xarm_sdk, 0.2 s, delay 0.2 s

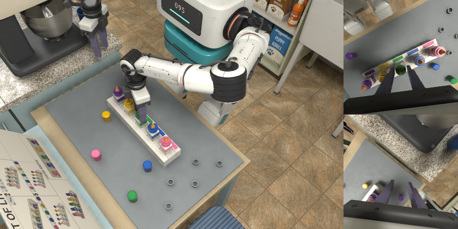R 360 -218 177, 0 0 -100, -87 -50 0, 48. L 411 91 116, 0 0 -100, 31 95 0, 44. Base. Camera 745 640 1019, -38 -43 -82, -76 66 1
right.set_servo_cartesian([359.9, -218.2, 177.3, 179.9, -0.3, -60.2])
right.set_gripper_position(322)
left.set_servo_cartesian([410.6, 91.0, 116.1, 180.0, 0.0, 162.0])
left.set_gripper_position(290)
base.move(0.0, 0.0, 0.0)

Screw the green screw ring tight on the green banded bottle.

right.set_servo_cartesian([360.1, -218.2, 177.3, 180.0, -0.2, -60.2])
left.set_servo_cartesian([410.8, 91.0, 116.2, 179.9, 0.0, 213.1])
base.move(-0.2, -0.1, 0.0)
